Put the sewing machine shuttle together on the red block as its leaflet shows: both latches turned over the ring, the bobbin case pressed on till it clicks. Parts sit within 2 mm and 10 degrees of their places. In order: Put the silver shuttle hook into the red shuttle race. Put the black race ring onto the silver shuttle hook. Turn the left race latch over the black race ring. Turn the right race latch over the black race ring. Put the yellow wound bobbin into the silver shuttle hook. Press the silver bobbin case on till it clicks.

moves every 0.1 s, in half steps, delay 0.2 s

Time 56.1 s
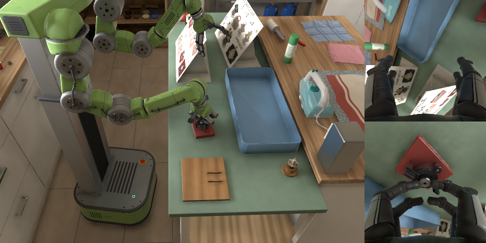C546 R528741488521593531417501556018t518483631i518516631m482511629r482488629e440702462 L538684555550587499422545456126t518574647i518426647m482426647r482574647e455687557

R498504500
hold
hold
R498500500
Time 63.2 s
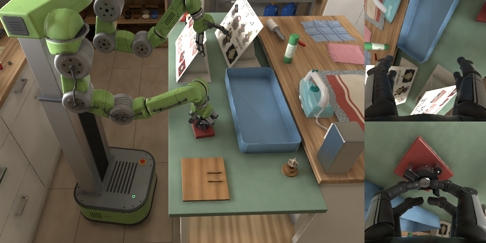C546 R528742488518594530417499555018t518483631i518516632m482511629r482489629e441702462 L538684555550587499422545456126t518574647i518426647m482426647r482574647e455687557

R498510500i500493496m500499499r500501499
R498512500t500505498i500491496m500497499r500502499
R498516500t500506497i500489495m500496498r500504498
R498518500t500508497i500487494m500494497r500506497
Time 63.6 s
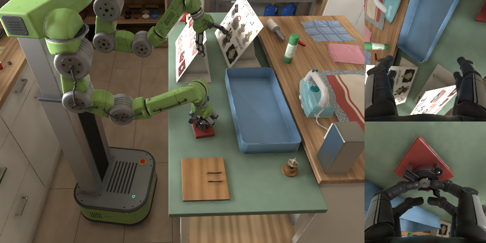C546 R528743488519594529417499555018t518483631i518517631m482511629r482489629e442702462 L538684555550586499422545456126t518574647i518426647m482426647r482574647e455687557

R496520498t500509497i500485494m500494497r500506497
hold
Rt500508497i500486494m500497499
R496520500i500487495m500498500r500502500
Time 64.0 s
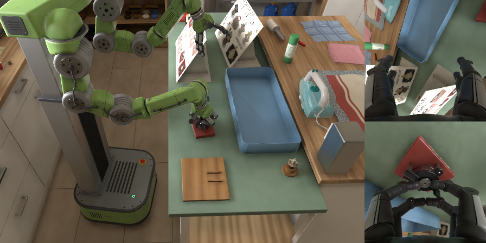C546 R528743488519594529417500555018t518483630i518517630m482506626r482494627e442702462 L538684555550586499422545456126t518574647i518426647m482426647r482574647e455687557

Rm500499500r500501500
Rt500507498i500488496m500500501r500500499
R496516500t500506498i500489497m500501500r500499500
R496510500i500490497
R496506500t500505498m500501500r500499501
R496502500i500491497
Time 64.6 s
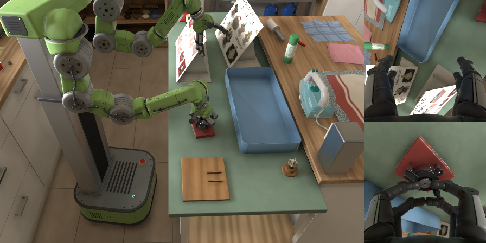C546 R528743488519594529417500555018t518483630i518517630m482507627r482493627e442702463 L538684555550586499422545456126t518574647i518426647m482426647r482574647e455687557

R496496500
R496492500t500505498m500501501r500499500
R496490500t500504498i500493497m500503501r500498501
R498490498t500503499i500495498m500504502r500496502
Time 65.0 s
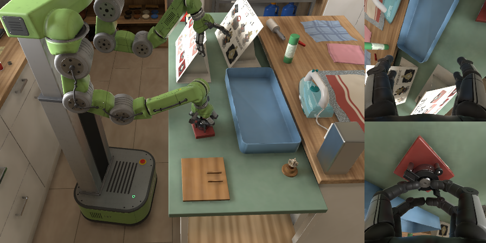C546 R528743488518594529417499555018t518483631i518517631m482508627r482492628e442702462 L539684555550587499422545456126t518574647i518426647m482426647r482574647e455687557

R498490498m500504502
Ri500496498r500497501
Rt500502500i500499500m500502502r500498502
Rm500502501r500498501
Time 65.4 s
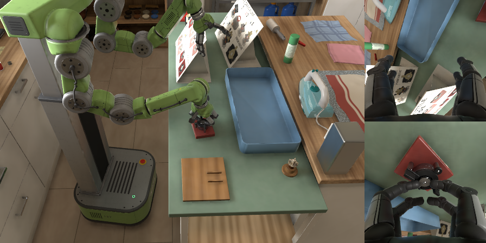C546 R528742488519594530417499555015t518484631i518515631m482511629r482489629e442702462 L539684555550587499422545456126t518574647i518426647m482426647r482574647e455686557

hold
hold
Rt500498500i500503500m500503500r500497500
Rt500495500i500506500m500506500r500494500
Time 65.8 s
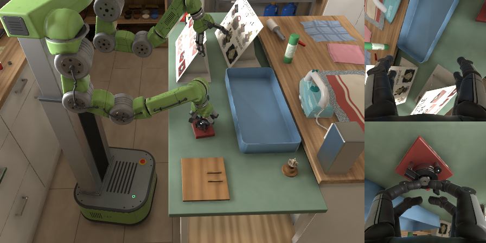C546 R528741488518594530417499555011t518486631i518513631m482514631r482486631e442702462 L539684555550587499422545456126t518574647i518426647m482426647r482574647e455686557

Rt500495500
hold
hold
hold
hold
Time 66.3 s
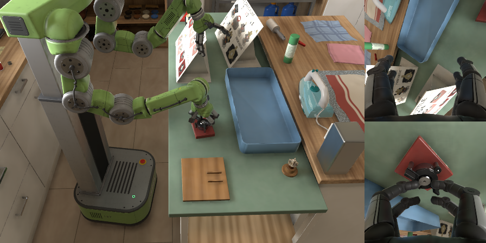C546 R528741488518594530417499555022t518481631i518519631m482519631r482481631e442702462 L538684555550587499422545456126t518574647i518426647m482426647r482574647e455687557

hold
R498486500
R498470500
R492454499
R484444496t500498500i500502500m500502500r500498500
R473438493t500492500i500507500m500507500r500493500
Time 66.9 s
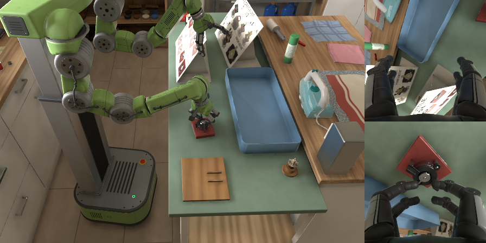C546 R528737488519594530417499555022t518481631i518519631m482519631r482481631e442701462 L538684555550587499422545456126t518574647i518426647m482426647r482574647e455687557

R465438492t500488500i500511500m500511500r500489500
R467446492
R475460493t500495500
R484476496
